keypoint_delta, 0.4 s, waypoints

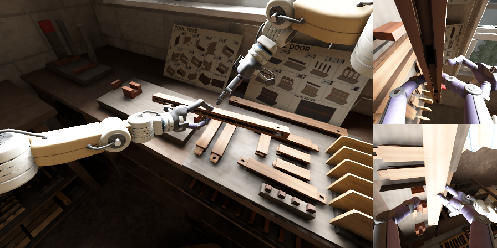R 120 309 432, -52 85 -11, -42 -37 -83, 57, tips 0 -37 146, 0 37 146. L 79 356 414, 87 16 46, 8 -98 19, 19, tips 0 16 145, 0 -20 146. Base. Head -8 44. Camera 501, 0 70 71, 100 0 0

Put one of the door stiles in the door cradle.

R501500499502501504499498496t500500500i500500500 L501499499499515498502486503t500468483i500546470 B510514479
